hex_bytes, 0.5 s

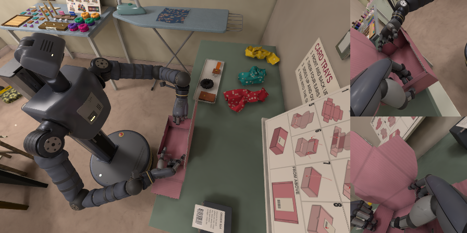R -48 736 283, 38 7 92, 92 -3 -38, 54, tips 25 1 126, 19 96 127, 6 44 69, -9 41 61, -21 40 56. L -23 742 487, 4 100 3, 23 -4 97, 14, tips 17 -36 121, 22 -65 124, 6 -64 121, -9 -40 63, -21 -39 57. Base. Camera 1605, -5 83 56, 100 6 0

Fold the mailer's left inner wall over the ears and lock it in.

8008008008008008006D08008008008008008008008008008008008008008008008057FB87E6FF7FE806C937FF8148028027DC7FF8017DD800800800800800800800800800800
